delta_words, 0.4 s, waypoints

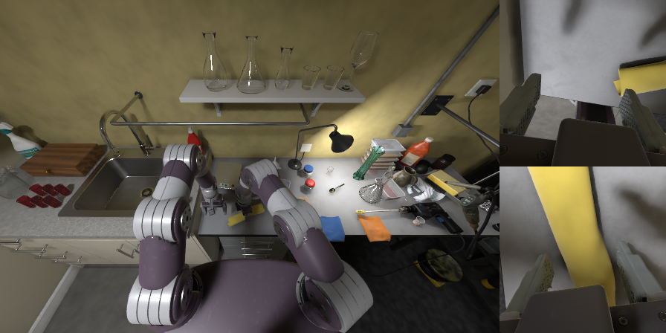R -26 859 424, 1 100 0, -38 0 93, 74. L -179 806 405, 1 100 -10, 100 0 1, 92. Base. Head 0 48. Camera 1694, 0 74 67, 100 0 0

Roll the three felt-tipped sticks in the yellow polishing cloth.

R down 21 near 1 tipaway 0 open 3 L right 0 B500500500
